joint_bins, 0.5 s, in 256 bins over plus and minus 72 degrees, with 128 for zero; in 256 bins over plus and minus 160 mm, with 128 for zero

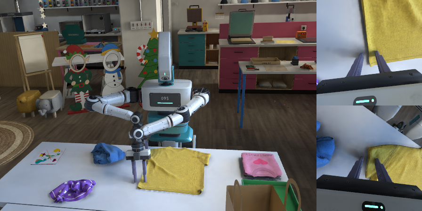R joints 97 43 -107 129 -92 72 65, 321 -127 775, -3 8 -100, -34 94 9, 43. L joints 86 -18 -97 36 -103 78 57, 598 -83 777, 27 8 -96, -2 100 8, 42. Torso joints 254. Base. Camera 1919 276 1725, -92 -17 -35, -16 99 -4

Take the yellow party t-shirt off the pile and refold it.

128 126 128 129 127 128 131 56 129 132 128 134 128 128 130 56 128 128 128 128
